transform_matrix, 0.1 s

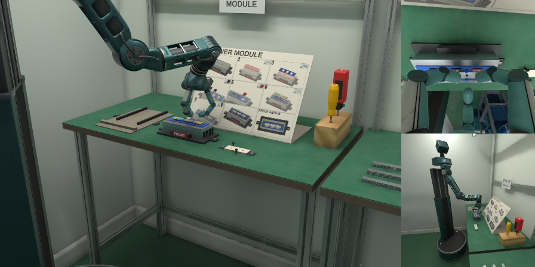R 451 142 869, -13 -17 -98, 25 -96 13, 30, tips 0 -23 136, 20 12 137, -20 12 137. Base. Camera 159 -1182 1303, 22 91 -34, 97 -24 -1
matrix: 0.958 0.253 -0.132 0.451 0.230 -0.958 -0.171 0.142 -0.170 0.133 -0.976 0.869; gripper: 0.030; thumb: 0.000 -0.023 0.136; index: 0.020 0.012 0.137; middle: -0.020 0.012 0.137
base: 0.000 0.000 0.000

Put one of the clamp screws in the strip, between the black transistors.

matrix: 0.970 0.223 -0.097 0.461 0.207 -0.966 -0.153 0.129 -0.127 0.128 -0.984 0.882; gripper: 0.031; thumb: 0.000 -0.023 0.137; index: 0.021 0.012 0.137; middle: -0.021 0.012 0.137
